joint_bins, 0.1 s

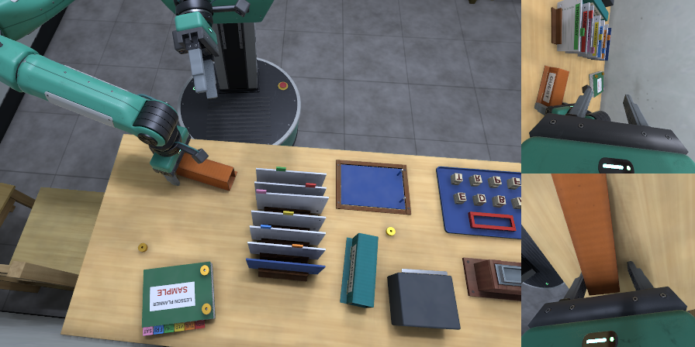R joints 98 31 -109 104 -87 74 0, 556 -108 18, 0 0 -100, 95 -31 0, 71. L joints 138 8 -114 126 67 -84 26, 516 2 278, 88 12 -47, 48 -12 87, 60. Torso joints 446. Base. Camera 919 107 768, -41 -1 -91, 2 100 -2

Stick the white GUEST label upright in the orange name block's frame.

131 129 130 129 131 131 127 166 128 128 128 128 128 128 128 139 128 128 128 128
